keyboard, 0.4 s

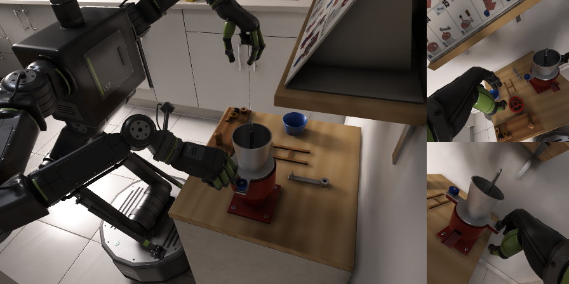R -31 519 429, 29 96 1, 93 -28 -22, 25, tips 15 17 124, 15 70 125, 7 44 74, -10 40 66, -21 39 59. L 37 363 706, -7 98 -16, -93 -1 36, 35, tips 15 -21 124, 24 -72 125, 6 -72 125, -10 -40 66, -21 -39 59. Base. Camera 686, -7 68 73, 99 10 0

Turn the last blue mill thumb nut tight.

R> d19 f1 s14 z3 index 0 3 0 L> d2 f1 w2 B 0 1 0.1
